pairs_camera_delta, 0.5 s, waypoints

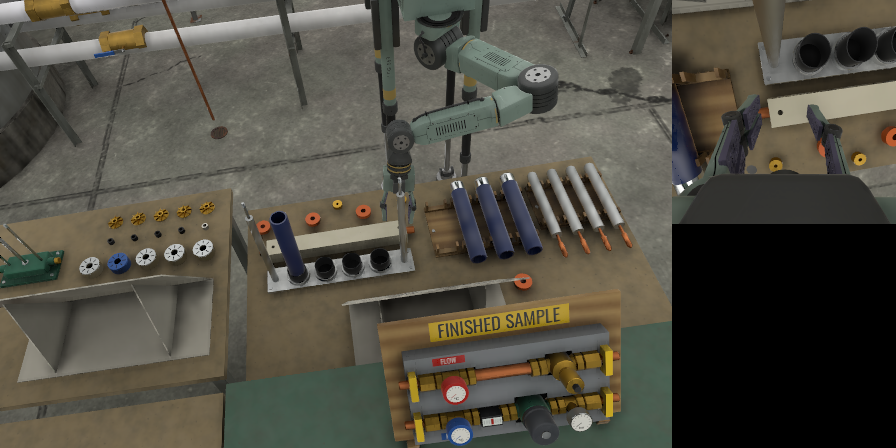R 175 -26 1513, 5 81 59, -100 0 8, 60. Base. Camera 2007, -13 -59 -79

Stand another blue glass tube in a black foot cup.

position x=+189 y=-41 z=+19 rotation rx=+34.0 ry=-4.1 rz=-10.6 | base forward=+0 left=+0 turn_left=+0.0
